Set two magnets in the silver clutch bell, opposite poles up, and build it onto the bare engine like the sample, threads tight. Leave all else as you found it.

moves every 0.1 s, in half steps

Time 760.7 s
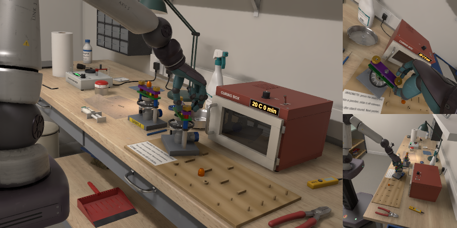C518 R518582498499600500589501545031t514524624i524570626m506570626r490540566l478539559e431487439

R500494497501438499500
R501494496501436499500
R501496496501434499500
R501496496501430499500
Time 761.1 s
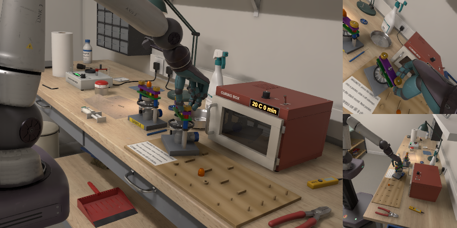C518 R518581498499600499568501573031t514524624i524570626m506570626r490540566l478539559e439486431

R500496497501424499500
R499496499503420500500i499498499
R497498500503420500500
R494498500503426500500t501505500m500494500e548514510
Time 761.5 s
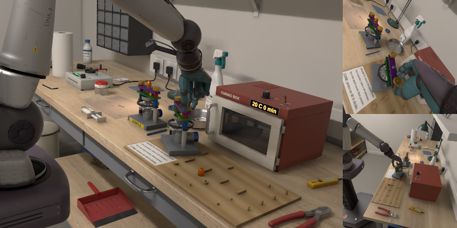C518 R518581498500600499532501595031t515524624i523570625m506570626r490540566l478539559e446487429

R496498499503446500500i501500500
R500498497m500494500
Rt500504500m500494499
Rt500504500m500494500
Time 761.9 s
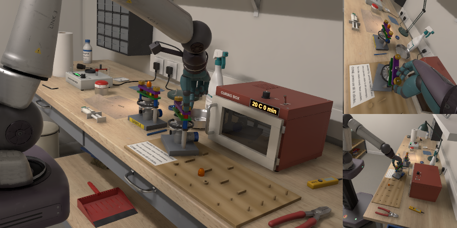C518 R518581498500600500515500599023t515529624i524571625m506562626r490540566l478539559e450488430

R500498497t500502499i500498499m500498499
Rt500508498i499495499m500496498r500500498l500500499
Rt501515495i499492498m500493496r500500497l501500497
R499498499500502500500t501517495i499493499m500492496r500500497
